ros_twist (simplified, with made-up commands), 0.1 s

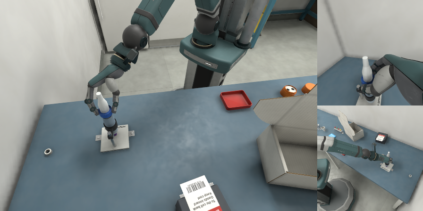R 736 59 160, 46 53 -71, 75 -67 -2, 34, tips 14 22 124, 21 70 125, 4 72 124. Base. Camera 865 390 576, -47 -41 -78, -66 75 0

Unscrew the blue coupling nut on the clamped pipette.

twist: {linear: {x: 0.000, y: 0.000, z: 0.000}, angular: {x: 0.00, y: 0.00, z: 0.00}}
gripper: {position: 0.019}
thumb: {thumb_x: 0.004, thumb_y: 0.017, thumb_z: 0.000}
index: {index_x: -0.002, index_y: -0.010, index_z: 0.000}
middle: {middle_x: 0.000, middle_y: 0.000, middle_z: 0.000}
cmd_vel: {linear: {x: 0.000, y: 0.000}, angular: {z: 0.00}}
